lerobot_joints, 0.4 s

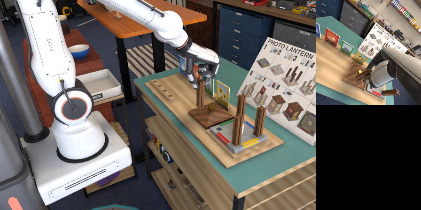R joints 3 -7 133 -16 19 12, 551 -13 187, 3 1 -100, 99 -15 2, 5, tips 22 47 176, 22 84 178, 10 64 89, -14 61 79, -31 60 72. Torso joints 529. Base. Camera -48 -730 688, 41 74 -54, 85 -53 -7
{"j1.pos": 2.7, "j2.pos": -7.2, "j3.pos": 133.2, "j4.pos": -16.4, "j5.pos": 18.5, "j6.pos": 11.7, "grip.pos": 4, "thumb_x.pos": 21.5, "thumb_y.pos": 47.2, "thumb_z.pos": 176.3, "index_x.pos": 22.2, "index_y.pos": 84.1, "index_z.pos": 177.9, "middle_x.pos": 9.6, "middle_y.pos": 63.6, "middle_z.pos": 89.2, "ring_x.pos": -14.4, "ring_y.pos": 60.6, "ring_z.pos": 79.5, "little_x.pos": -31.3, "little_y.pos": 59.6, "little_z.pos": 72.0, "t1.pos": 528.7, "forward.pos": 0.0, "left.pos": 0.0, "turn_left.pos": 0.0}

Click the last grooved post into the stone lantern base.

{"j1.pos": 17.5, "j2.pos": -5.7, "j3.pos": 131.5, "j4.pos": 14.0, "j5.pos": 19.0, "j6.pos": -29.9, "grip.pos": 0, "thumb_x.pos": 23.6, "thumb_y.pos": 67.1, "thumb_z.pos": 170.2, "index_x.pos": 25.2, "index_y.pos": 65.3, "index_z.pos": 171.0, "middle_x.pos": 9.4, "middle_y.pos": 63.2, "middle_z.pos": 89.6, "ring_x.pos": -14.6, "ring_y.pos": 61.1, "ring_z.pos": 79.0, "little_x.pos": -30.7, "little_y.pos": 59.5, "little_z.pos": 71.9, "t1.pos": 528.7, "forward.pos": -0.2, "left.pos": 0.0, "turn_left.pos": 0.0}
